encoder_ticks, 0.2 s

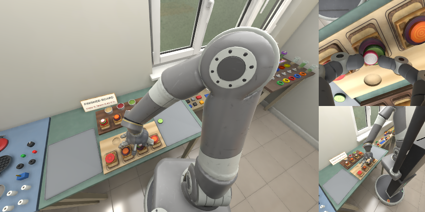R joints -1 19 57 139 -38 37 -14, 264 285 76, 0 4 -100, 8 100 4, 21, tips 0 -25 158, 30 110 167, 0 20 160, -30 116 164. Torso joints 766. Base. Camera 15 159 778, 61 2 -79, 4 -100 0
2041,2264,2694,3633,1610,2464,1886,21,0,-25,158,30,110,167,0,20,160,-30,116,164,766,0,0,2048

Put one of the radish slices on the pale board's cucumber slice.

2040,2264,2694,3633,1610,2464,1887,29,0,-27,158,30,117,162,0,24,160,-30,120,161,766,0,0,2048
